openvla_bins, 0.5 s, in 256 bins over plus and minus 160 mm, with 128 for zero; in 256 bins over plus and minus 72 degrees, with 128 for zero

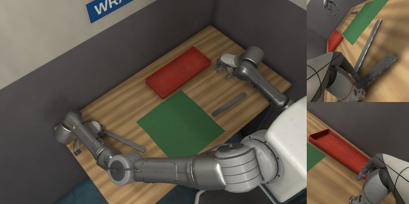R 336 -138 1417, 3 53 85, -63 -65 43, 25, tips 14 22 134, 17 79 135, 7 47 80, -11 44 72. L -271 165 1383, -8 37 92, -85 46 -26, 8, tips 16 -33 134, 16 -68 135, 7 -47 78, -10 -44 70. Base. Camera 1269, -3 -53 -85

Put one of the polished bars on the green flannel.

128 128 128 128 128 128 62 128 128 128 128 128 128 128 128 128 128 128 128 146 108 100 127 123 119 0 128 131 129 128 123 130 128 128 125 128 128 124 128 128 128
